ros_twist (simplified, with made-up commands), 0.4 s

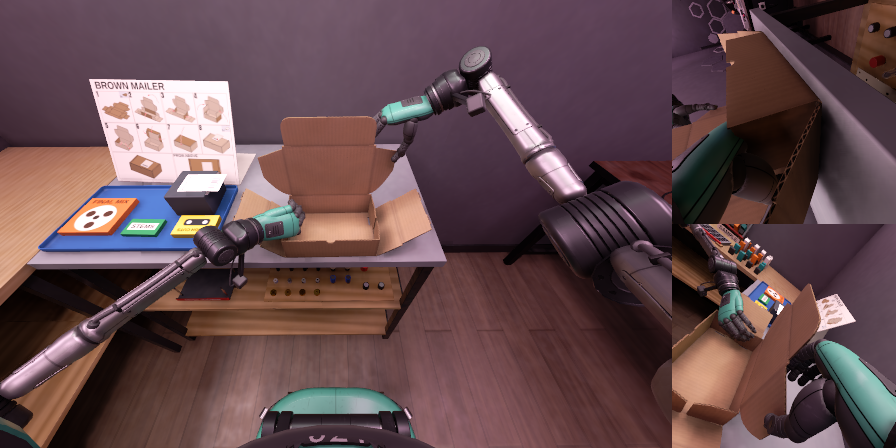R 617 -111 993, 0 24 -97, 7 97 24, 50, tips 15 14 125, 21 79 126, 4 80 125, -13 80 122, -27 82 109. L 553 121 843, 89 1 -45, -1 100 1, 0, tips 15 -37 124, 20 -50 124, 4 -51 124, -13 -50 122, -28 -50 110. Base. Head 0 41. Camera 140 0 1284, 66 0 -75, 0 -100 0

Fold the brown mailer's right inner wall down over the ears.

right_twist: {linear: {x: -0.020, y: -0.003, z: 0.001}, angular: {x: 0.06, y: 0.33, z: -0.58}}
right_gripper: {position: 0.050}
right_thumb: {thumb_x: 0.000, thumb_y: 0.000, thumb_z: 0.000}
right_index: {index_x: 0.000, index_y: 0.000, index_z: 0.000}
right_middle: {middle_x: 0.000, middle_y: -0.003, middle_z: 0.000}
right_ring: {ring_x: 0.000, ring_y: 0.000, ring_z: 0.000}
right_little: {little_x: 0.000, little_y: 0.000, little_z: 0.000}
left_twist: {linear: {x: 0.000, y: 0.000, z: 0.000}, angular: {x: 0.00, y: 0.00, z: 0.00}}
left_gripper: {position: 0.000}
left_thumb: {thumb_x: 0.000, thumb_y: 0.000, thumb_z: 0.000}
left_index: {index_x: 0.000, index_y: 0.000, index_z: 0.000}
left_middle: {middle_x: 0.000, middle_y: 0.000, middle_z: 0.000}
left_ring: {ring_x: 0.000, ring_y: 0.000, ring_z: 0.000}
left_little: {little_x: 0.000, little_y: 0.000, little_z: 0.000}
cmd_vel: {linear: {x: 0.000, y: 0.000}, angular: {z: 0.000}}
head: {pan: 0.00, tilt: 0.00}
